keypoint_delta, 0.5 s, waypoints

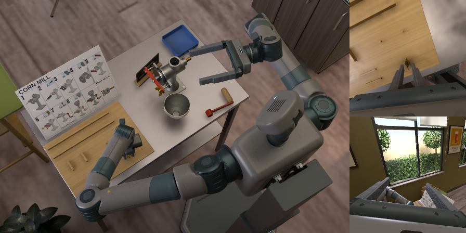R 122 1240 741, -97 9 -24, -21 27 94, 128. L -144 1882 647, 0 100 0, 93 0 36, 26. Camera 1920, 3 91 41, 100 -4 0

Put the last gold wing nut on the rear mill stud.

R500500500 L500502500476500491524500510
